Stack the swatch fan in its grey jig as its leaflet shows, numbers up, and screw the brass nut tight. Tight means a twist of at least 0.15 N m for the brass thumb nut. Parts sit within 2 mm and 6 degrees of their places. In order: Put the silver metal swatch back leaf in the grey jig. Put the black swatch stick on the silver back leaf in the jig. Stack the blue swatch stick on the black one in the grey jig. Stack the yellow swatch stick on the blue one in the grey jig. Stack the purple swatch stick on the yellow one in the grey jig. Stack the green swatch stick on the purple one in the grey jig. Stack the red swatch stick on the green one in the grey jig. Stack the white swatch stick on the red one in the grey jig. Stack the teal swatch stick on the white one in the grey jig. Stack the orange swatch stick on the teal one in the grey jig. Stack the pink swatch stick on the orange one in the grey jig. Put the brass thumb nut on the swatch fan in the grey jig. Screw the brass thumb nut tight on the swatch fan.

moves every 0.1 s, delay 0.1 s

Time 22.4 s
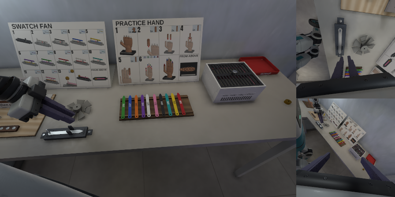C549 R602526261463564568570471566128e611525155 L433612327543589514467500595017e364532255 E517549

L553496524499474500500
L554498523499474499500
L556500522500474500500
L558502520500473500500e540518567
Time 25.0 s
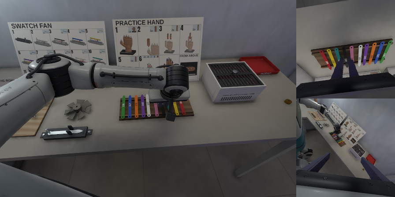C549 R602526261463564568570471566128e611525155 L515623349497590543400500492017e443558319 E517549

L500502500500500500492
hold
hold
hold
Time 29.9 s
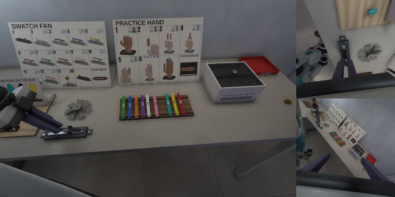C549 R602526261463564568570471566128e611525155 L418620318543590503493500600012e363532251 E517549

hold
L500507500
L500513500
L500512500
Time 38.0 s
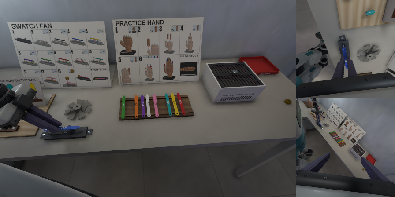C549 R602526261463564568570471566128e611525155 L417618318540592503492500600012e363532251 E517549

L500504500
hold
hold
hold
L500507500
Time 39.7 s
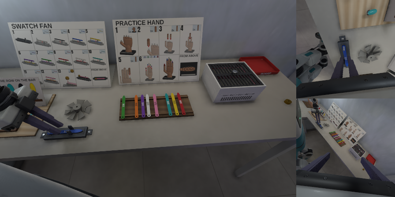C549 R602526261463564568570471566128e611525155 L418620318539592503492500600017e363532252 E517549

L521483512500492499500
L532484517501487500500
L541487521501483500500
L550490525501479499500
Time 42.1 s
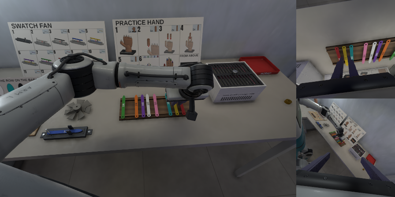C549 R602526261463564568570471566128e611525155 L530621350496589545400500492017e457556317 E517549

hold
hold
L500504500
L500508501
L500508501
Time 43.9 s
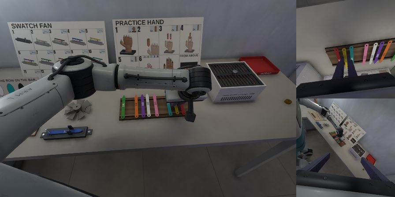C549 R602526261463564568570471566128e611525155 L529622350497589545400500493012e457558317 E517549

L482488500500507500500
L472487499499511500500
L460487498499515500500e445489505
L450487496500519500500e432486500
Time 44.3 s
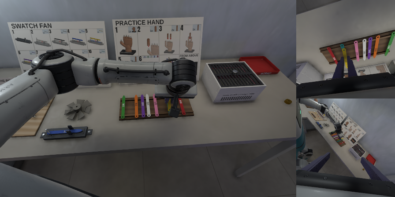C549 R602526261463564568570471566128e611525155 L520617350503589545400501506012e446555319 E517549

L441489493500523500500
L435491490499525501500
L433492488499526501500
L433493486500527500500
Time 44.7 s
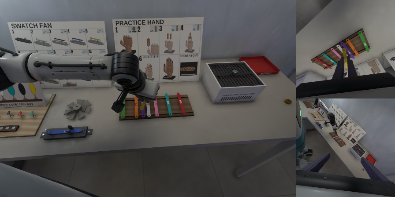C549 R602526261463563568570471566128e611525155 L494612347518589541408500540012e412550315 E517549

L432495483500527500500
L433497481499527501500
L436498480499526501500
L438499479500525500500
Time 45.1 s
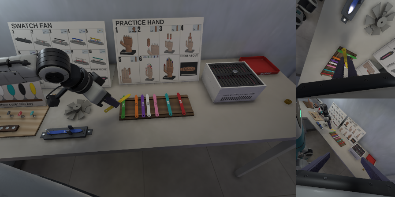C549 R602526261463563568570471566128e611525155 L465610339533589531432500573012e378542290 E517549

L439500477500525500500
L440502475500525501500
L443504475500524501500
L446506474499523501500e493493463
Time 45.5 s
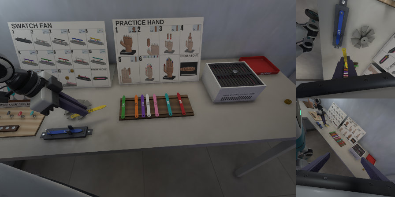C549 R602526261463563568570471566128e611525155 L438610329542589517462500593012e365534262 E517549

L454508476500520500500e497498473
L464510480500516500500
L475511486500511501500
L485511492500507501500
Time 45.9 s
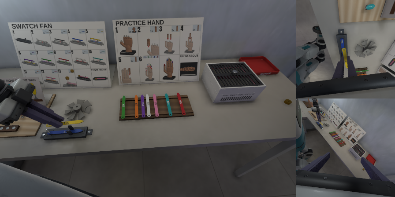C549 R602526261463564568570471566128e611525155 L420614320545589506488500599012e363532249 E517549

L493509496
hold
hold
L500500500
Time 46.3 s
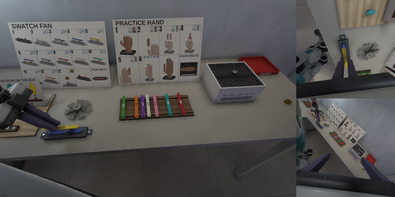C549 R602526261463564568570471566128e611525155 L417616318545589504492500600012e363532248 E517549

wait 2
L500502500
L500504500
L500505500
L500505500
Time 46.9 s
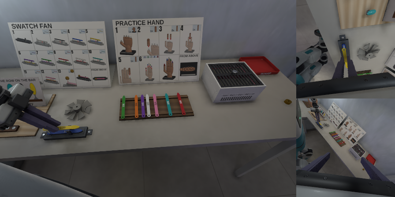C549 R602526261463564568570471566128e611525155 L417617318545589504492500600012e363532249 E517549

L500505500
L500504500
hold
hold
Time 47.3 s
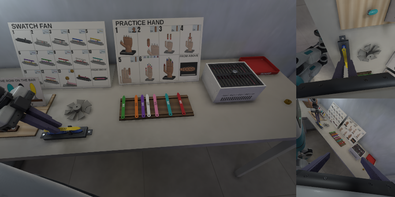C549 R602526261463564568570471566128e611525155 L417619318545589504492500600012e363532250 E517549

L500501500
L500506500
L500511500
L500510500
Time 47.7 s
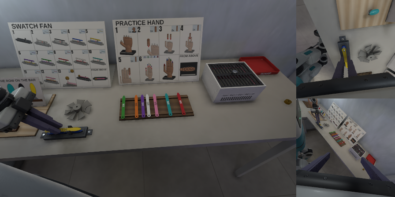C549 R602526261463564568570471566128e611525155 L417621318545589504492500600012e363532250 E517549

L500507500499500500505
hold
hold
hold
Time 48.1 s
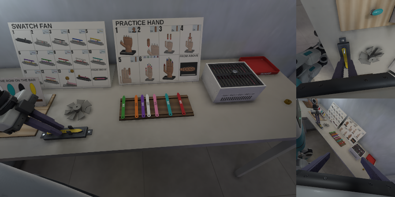C549 R602526261463564568570471566128e611525155 L417624318545589503492501600017e363532252 E517549

L500499500
L500494500
L500489500
L501487501
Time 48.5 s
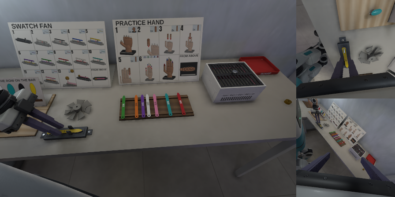C549 R602526261463564568570471566128e611525155 L417622318545589503492500600017e363532251 E517549

L503487503500499500500
L508484508501494501500
L515482515501489502500
L525483523502483503500
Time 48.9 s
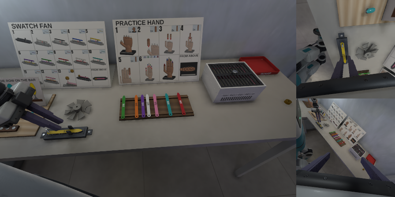C549 R602526261463564568570471566128e611525155 L420615321543590507486499599017e363531250 E517549

L534487529502479504500
L540492531503475505500
L542495531503473505500
L544497528503472504500
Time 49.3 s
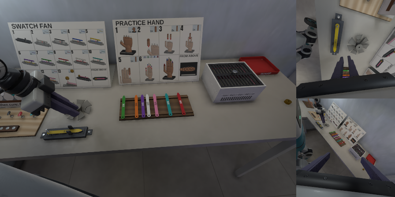C549 R602526261463564568570471566128e611525155 L435610333532592523455494589017e364533260 E517549

L545500525503471504500
L547502523504470505500e534519568
L551503521504469505500
L554504517505468505500
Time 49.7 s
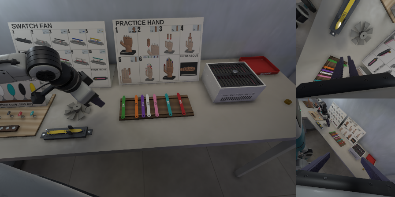C549 R602526261463564568570471566128e611525155 L455611343512592537423485562017e375541286 E517549

L556508512504468505500
L555510508504469505500
L551510503503473504500e584516535
L544510499503478504500e572511521
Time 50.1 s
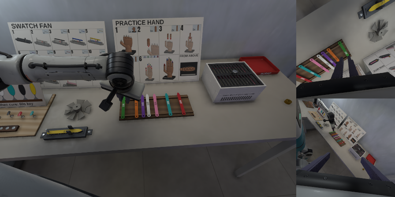C549 R602526261463564568570471566128e611525155 L479614348486590541405476520017e408550314 E517549

L535510498503482503500
L525510498502487502500
L515510498501492501500
L508508499
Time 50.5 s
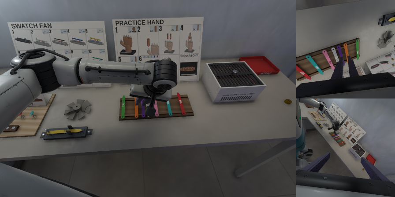C549 R602526261463564568570471566128e611525155 L492618348471588539404471495017e435555319 E517549

hold
L501501500500500499500
hold
hold
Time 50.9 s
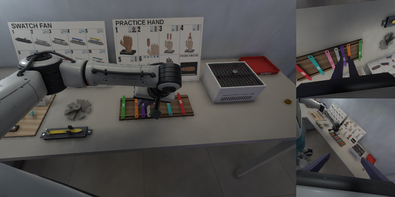C549 R602526261463564568570471566128e611525155 L494620348471588539404472493017e438556319 E517549

hold
L500504500
L500507501
L500507501
L501505501
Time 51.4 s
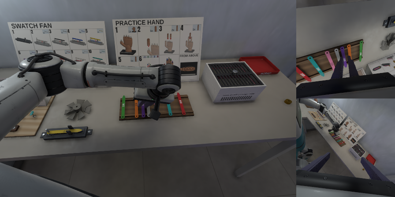C549 R602526261463564568570471566128e611525155 L493622348471588539404472493017e438557319 E517549

L501504500
L501502500
L503501500
L505500500
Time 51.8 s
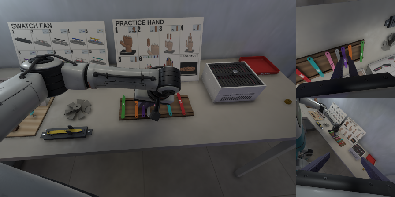C549 R602526261463564568570471566128e611525155 L494623348471588539404472493017e438558319 E517549

L504498500
L502496500
L500496500501500496500
L499498500501500491500
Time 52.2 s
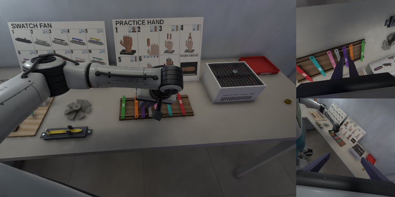C549 R602526261463564568570471566128e611525155 L495622348472588539404472493017e440558319 E517549

L497500500501500487500
L498500500501500484500
L498500500501500485500
L499499500501500489500e476499495
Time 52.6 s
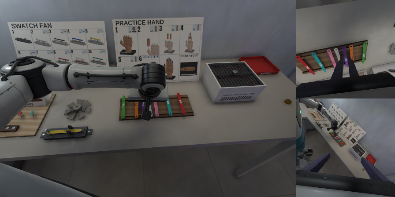C549 R602526261463564568570471566128e611525155 L495622348490591540401493493017e428559318 E517549

hold
L500500500500500498500
L500500500
hold
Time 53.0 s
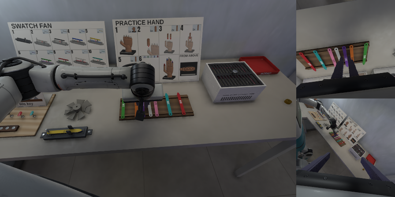C549 R602526261463564568570471566128e611525155 L494622348497591541400500492017e421558316 E517549

hold
hold
L500503500
L500506501
L500507501
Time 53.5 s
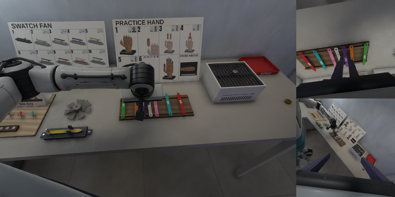C549 R602526261463564568570471566128e611525155 L494622348497591541400500493017e421559316 E517549

L500506500
L499504500
L499502500500500500492
L500501500
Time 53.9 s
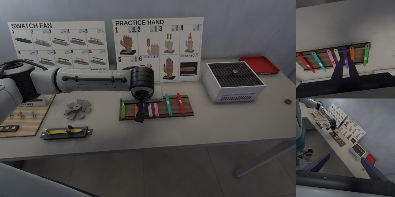C549 R602526261463564568570471566128e611525155 L494624348497591541400500493017e421560316 E517549

hold
hold
hold
L500496500
L499492500
